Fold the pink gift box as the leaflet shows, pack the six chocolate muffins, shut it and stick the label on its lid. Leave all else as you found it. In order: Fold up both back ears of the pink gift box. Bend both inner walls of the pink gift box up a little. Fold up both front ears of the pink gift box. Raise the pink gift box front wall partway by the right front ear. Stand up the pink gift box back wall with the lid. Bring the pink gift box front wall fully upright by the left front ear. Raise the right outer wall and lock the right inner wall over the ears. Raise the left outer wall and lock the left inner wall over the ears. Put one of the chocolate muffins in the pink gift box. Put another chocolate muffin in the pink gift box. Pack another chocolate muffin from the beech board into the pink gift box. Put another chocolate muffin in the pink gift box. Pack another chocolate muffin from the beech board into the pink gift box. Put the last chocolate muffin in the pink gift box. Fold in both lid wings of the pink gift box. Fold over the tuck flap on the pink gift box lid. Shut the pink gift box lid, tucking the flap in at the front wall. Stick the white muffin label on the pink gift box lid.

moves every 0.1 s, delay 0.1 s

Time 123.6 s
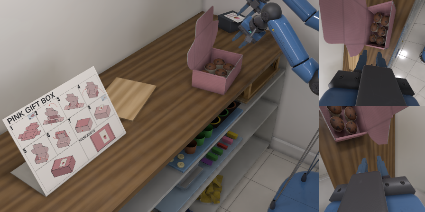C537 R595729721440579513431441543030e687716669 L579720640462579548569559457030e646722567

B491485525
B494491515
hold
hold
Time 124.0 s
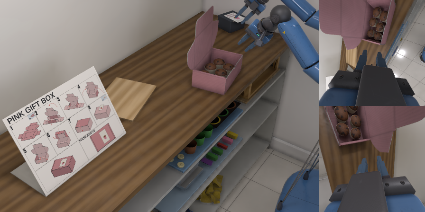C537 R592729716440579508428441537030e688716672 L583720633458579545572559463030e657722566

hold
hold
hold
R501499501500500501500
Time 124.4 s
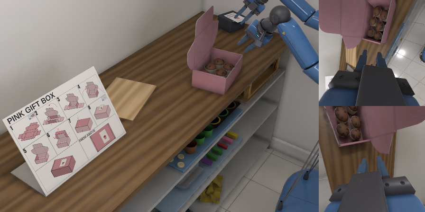C537 R592729715440579508428442537030e688716672 L582720633459579545572559463030e656722566

R501499500
hold
hold
hold
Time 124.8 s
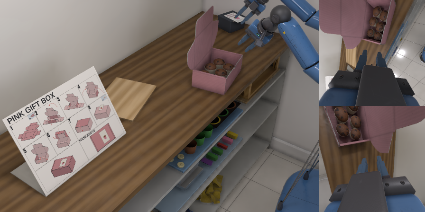C537 R592729716439579508428441537030e689716671 L583720633458579545572559463030e656722566

R500503500 L500503500
R500509500e500509500 L500509500e500509500
R501517500e500518500 L501516500e499518500
R501523500e501522500 L500522500e501522500
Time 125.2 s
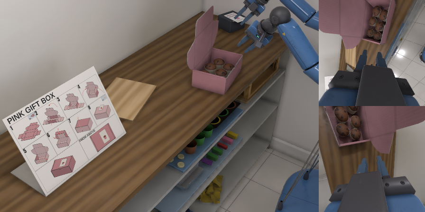C537 R592732715439579508428441537030e689720671 L583723633459579545572559463030e657726566

R500525500e502521499 L499525500e503521498
R500523500e501520500 L500523500e502520499
R500520500e500520500 L500520500e500520500
R500519500e499520500 L501519500e499520500
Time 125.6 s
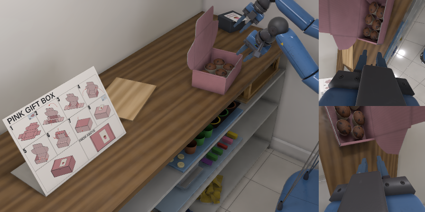C537 R592743716439579508428441537030e689729671 L582734633458579545572559463030e657735566

R500519500e500520500 L501519500e500520500
R500518500e500520500 L500519500e499520500
R500515500e498520501 L500515500e497520502
R500508500e498514501 L500508500e496514503
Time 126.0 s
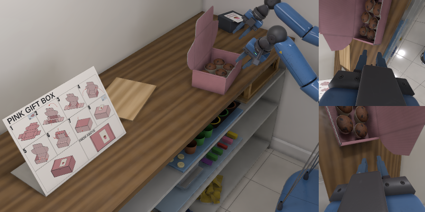C537 R592751716439579508428441537030e689738671 L583742633459579545572559463030e657744566

L500501500
hold
hold
hold
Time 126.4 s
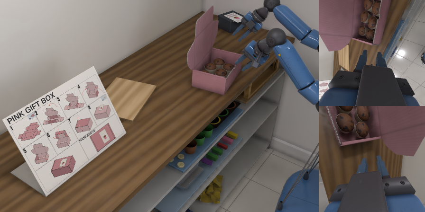C537 R592752716439579508428441537030e689739672 L582743633458579545572559463030e656745566

R487485504497500493500 L478493507497500495500
R473470508493500486500 L455484515495500489500
R466464510492500483500 L445481519494500487500
R466466510492500483500 L445482518493501487500
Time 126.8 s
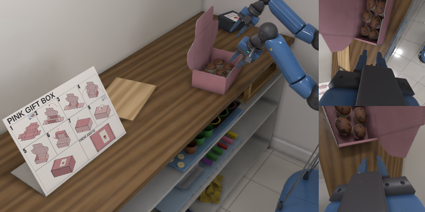C537 R587745717447585504423450540030e677733678 L574739636465584542576552461030e644741575

R468463509492501483500 L447480517493501487500
R472463507492501484500 L451478516494500488500
R478475504494500488500 L456479514495500489500
R482490501495500491500 L458481514495500490500
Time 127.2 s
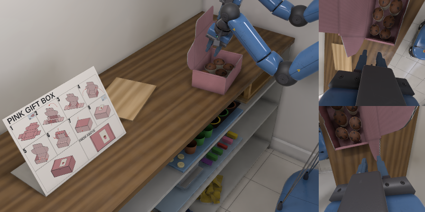C537 R571729722472596491413479545030e650701691 L547730645485594532585529456030e610716593

R488499500497500494500 L462489514495500491500
R494500501499500497500 L467500514496500493500
L476506512497500495500
R501500500 L488504507498500497500
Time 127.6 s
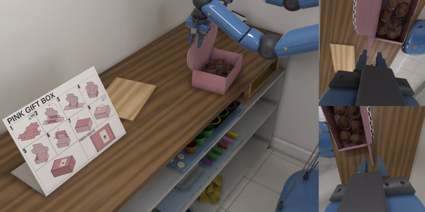C537 R567728722480597487412488546030e646693693 L532727651498597525588513454030e597695599

hold
hold
hold
R499511497 L502512502
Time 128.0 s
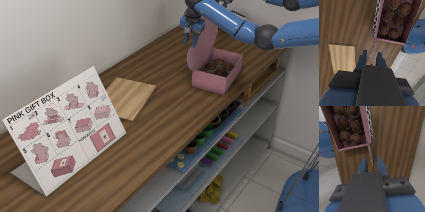C537 R567728722480597487412488546030e646694692 L530728653500597523588511454030e596693599

R498522495500500500470 L504523503500499500470
R505522492 L510522500
R513514491 L515513496
R511506493 L512506495
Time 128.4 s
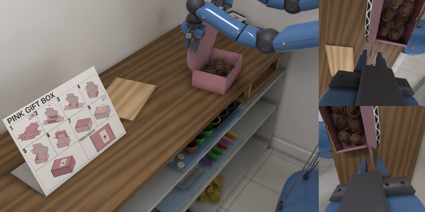C537 R567735720480597487412488546027e647698691 L532735653500597523588511454030e599698599

R505501496499502500500 L506501497501499500500
R503499497499510501500 L504500498502491500500
R505500496498519501500 L506501498502481499500
R508501493496529502500 L510501498503470498500
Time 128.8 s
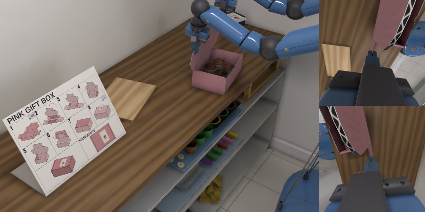C537 R571737718478597489418488555002e651706688 L536737651497597525592512464002e603706597

R509501490496537502500 L513501499504462498500
R509500487495541502500 L515501500505458498500
R507500486495543502500 L516501503504457497500
R504501485495544502500 L515501505504457497500
